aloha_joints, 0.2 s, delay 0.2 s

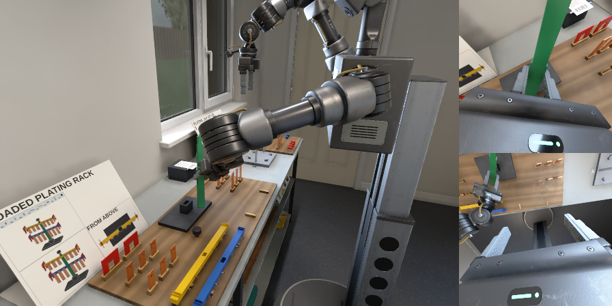R joints 151 -1 -135 105 -30 49 -162, 455 -51 510, 0 0 -100, 0 -100 0, 110. L joints 76 35 -113 110 -10 -50 80, 591 127 181, 71 -31 -63, -60 -73 -32, 28. Torso joints 851. Base. Camera 195 1021 654, 28 -89 -36, -95 -30 1
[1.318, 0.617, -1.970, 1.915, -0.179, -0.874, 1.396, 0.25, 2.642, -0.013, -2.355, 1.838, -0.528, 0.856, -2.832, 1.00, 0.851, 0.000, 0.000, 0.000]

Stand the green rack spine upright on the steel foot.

[1.192, 0.634, -2.005, 1.850, 0.418, -0.919, 1.135, 0.00, 2.642, -0.013, -2.355, 1.841, -0.528, 0.853, -2.830, 1.00, 0.851, 0.000, 0.000, 0.000]
